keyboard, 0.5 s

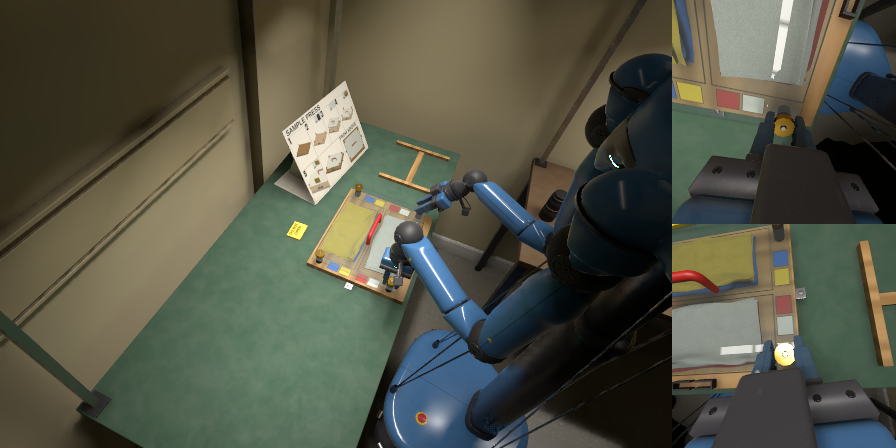R 397 1016 983, -57 80 19, 31 0 95, 28. L 265 1022 666, 0 100 -1, 93 0 -38, 27. Base. Camera 1069, 7 75 65, 100 -9 0

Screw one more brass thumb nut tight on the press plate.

R> x28 L> a1 e43 x7
